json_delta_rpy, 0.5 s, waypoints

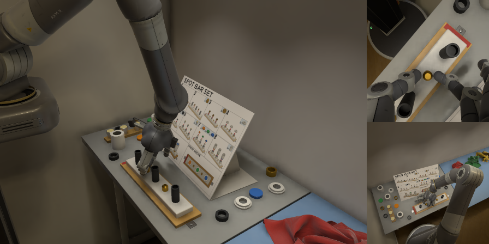R 401 -78 59, -21 29 -93, 76 65 4, 23, tips 0 -25 176, 30 101 173, 0 22 178, -30 101 173. Camera 76 -922 664, 43 78 -45, 87 -49 -2

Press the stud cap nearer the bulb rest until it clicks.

{"arm": {"position": {"x": 0.7, "y": 0.7, "z": 16.6}, "rotation": {"roll": -0.9, "pitch": 1.6, "yaw": 0.9}, "grip": 0.11, "thumb": {"thumb_x": 0.0, "thumb_y": 5.0, "thumb_z": 0.0}, "index": {"index_x": 0.0, "index_y": 23.3, "index_z": -17.0}, "middle": {"middle_x": 0.0, "middle_y": -3.3, "middle_z": 0.0}, "ring": {"ring_x": 0.0, "ring_y": 23.9, "ring_z": -16.8}}}
